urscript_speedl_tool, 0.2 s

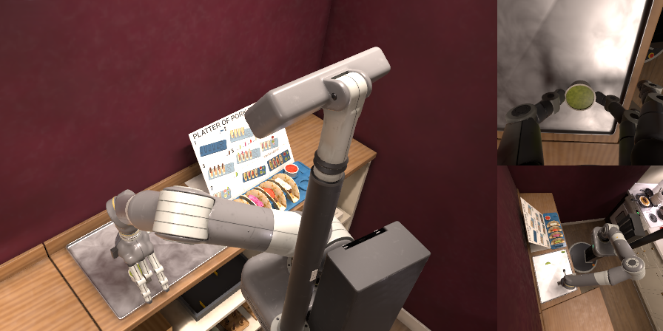R -278 1164 799, 0 100 0, 68 0 -73, 49, tips 0 -37 176, 30 106 170, 0 35 178, -30 106 170. Base. Camera 2083, 4 67 75, 100 -5 0

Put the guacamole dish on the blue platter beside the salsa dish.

speedl(in_tool([-0.004, 0.000, -0.056, 0.00, 0.00, 0.00]), a=5)
rq_move(198)
set_thumb([0.000, 0.000, 0.000])
set_index([0.000, -0.024, 0.014])
set_middle([0.000, 0.009, 0.002])
set_ring([0.000, -0.023, 0.014])
set_base([0.000, 0.000, 0.00])
